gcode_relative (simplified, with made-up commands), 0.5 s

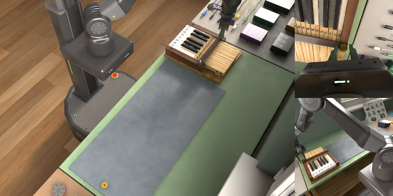R 523 416 91, -1 0 -100, -31 95 0, 34. Base. Camera 918 -766 1258, -33 45 -83, 81 59 -1

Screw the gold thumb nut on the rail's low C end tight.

G91 G1 X-0.4 Y-0.2 Z-0.6 A0.0 B0.0 C0.2 S0.3
M100 (base) 0.0 -0.1 0.0
